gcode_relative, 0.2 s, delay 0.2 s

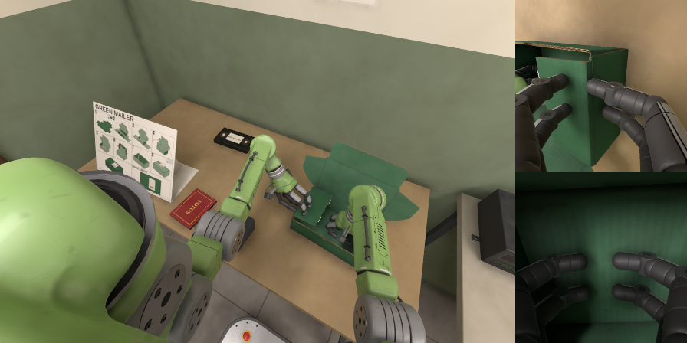R 548 -49 -1, 1 0 -100, 10 99 0, 22, tips 18 -19 129, 18 18 129, -18 18 130, -18 -19 130. L 528 134 80, -7 -59 -80, 9 80 -59, 19, tips 18 -7 136, 18 -42 147, -18 -42 147, -18 10 144. Base. Camera 94 39 781, 55 33 -77, 51 -86 0

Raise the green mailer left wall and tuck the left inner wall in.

T1 G91 G1 X-0.3 Y-0.2 Z0.2 A0.0 B0.0 C0.0 S24.0
T2 G91 G1 X0.4 Y0.0 Z-2.2 A3.5 B-0.6 C-0.2 S47.5
